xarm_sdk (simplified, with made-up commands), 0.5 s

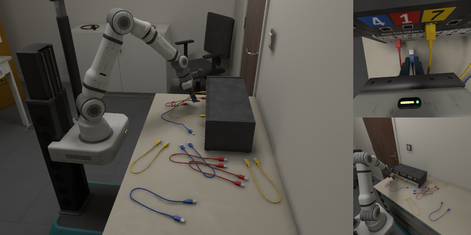R 514 294 53, 36 2 -93, 5 -100 0, 12. Base. Camera 629 -1067 745, -13 85 -51, 99 15 -1
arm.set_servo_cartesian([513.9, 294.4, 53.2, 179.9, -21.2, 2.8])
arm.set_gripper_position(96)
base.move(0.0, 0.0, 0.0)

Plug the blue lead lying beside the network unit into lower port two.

arm.set_servo_cartesian([535.8, 294.8, 53.9, 180.1, -21.9, 2.6])
arm.set_gripper_position(4)
